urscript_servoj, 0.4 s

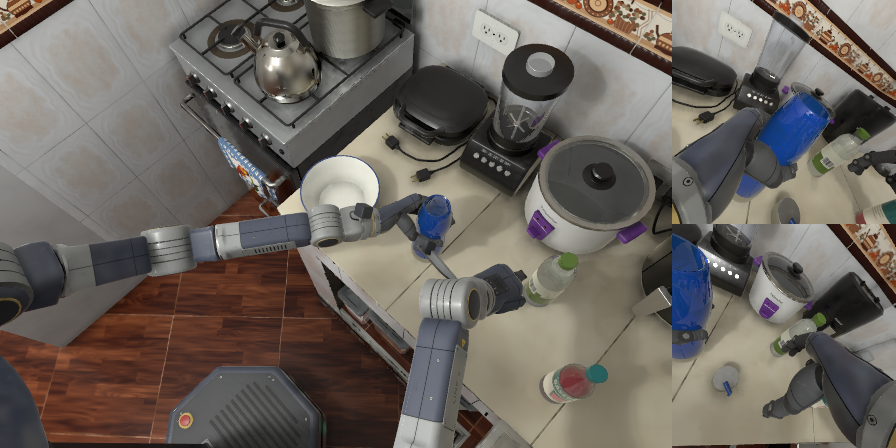R joints 44 78 -88 74 49 -64 52, 646 -274 168, 0 1 -100, 97 -26 0, 88, tips 15 -5 124, 24 97 125, 6 99 125, -10 40 67, -21 39 60. L joints -7 46 -41 45 23 -11 81, 700 -133 148, 28 -88 -37, -95 -30 -1, 34, tips 15 -22 123, 21 -71 124, 3 -70 125, -13 -77 121, -27 -83 110. Torso joints 644. Camera 344 -324 1024, 23 37 -90, 71 -69 -10
servoj([0.7596, 1.3538, -1.5299, 1.2870, 0.8564, -1.1088, 0.9144]) # right
rq_move(21) # right
set_thumb([0.015, -0.005, 0.124]) # right
set_index([0.024, 0.097, 0.125]) # right
set_middle([0.006, 0.099, 0.125]) # right
set_ring([-0.010, 0.040, 0.067]) # right
set_little([-0.021, 0.039, 0.060]) # right
servoj([-0.1169, 0.8047, -0.7091, 0.7866, 0.4085, -0.1918, 1.4137]) # left
rq_move(164) # left
set_thumb([0.015, -0.022, 0.123]) # left
set_index([0.021, -0.071, 0.124]) # left
set_middle([0.003, -0.070, 0.125]) # left
set_ring([-0.013, -0.077, 0.121]) # left
set_little([-0.027, -0.083, 0.110]) # left
set_torso([0.644])

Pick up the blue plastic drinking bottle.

servoj([0.7420, 1.3319, -1.5400, 1.2819, 0.8282, -1.1013, 0.9382]) # right
rq_move(29) # right
set_thumb([0.015, -0.003, 0.124]) # right
set_middle([0.006, 0.097, 0.125]) # right
set_ring([-0.010, 0.040, 0.066]) # right
servoj([0.1845, 0.9783, -1.4039, 0.9043, 1.0402, -0.0513, 1.2894]) # left
rq_move(204) # left
set_thumb([0.019, -0.058, 0.110]) # left
set_index([0.020, -0.051, 0.119]) # left
set_middle([0.004, -0.058, 0.121]) # left
set_ring([-0.012, -0.071, 0.120]) # left
